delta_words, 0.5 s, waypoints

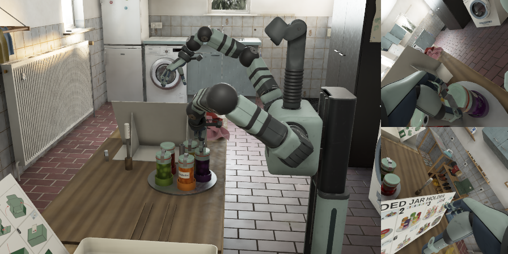R -73 378 1775, 0 100 0, -94 0 -34, 81, tips 13 -10 103, 18 89 104, 3 90 105, -11 90 102. L 45 560 1464, 2 100 2, -11 2 -99, 41, tips 12 -3 105, 13 -74 105, 5 -38 53, -8 -36 47. Base. Camera 720, 0 31 95, 100 0 0

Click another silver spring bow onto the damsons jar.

R right 0t500500500i500500500r500500500 L right 1 down 20 tipaway 0 close 15t502467495i503533494m500500500r500501501 B500500500
